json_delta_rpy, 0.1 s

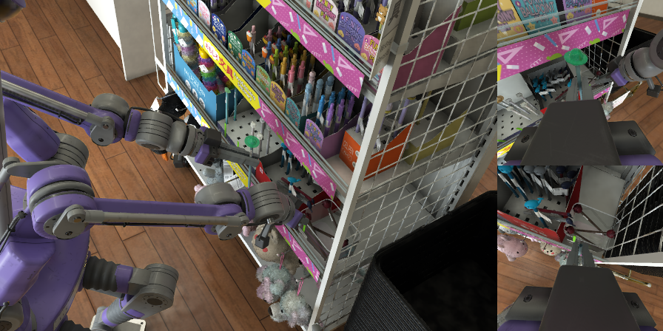R 524 200 636, 37 47 -80, 83 -56 5, 6. L 391 242 779, 89 19 -41, 21 -98 0, 6. Camera 475 -586 1723, -7 65 -76, 99 16 4

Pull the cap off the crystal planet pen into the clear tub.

{"right": {"position": {"x": 4.5, "y": -1.7, "z": 0.6}, "rotation": {"roll": -0.9, "pitch": 0.3, "yaw": -0.5}, "grip": 0.00}, "left": {"grip": 0.00}}
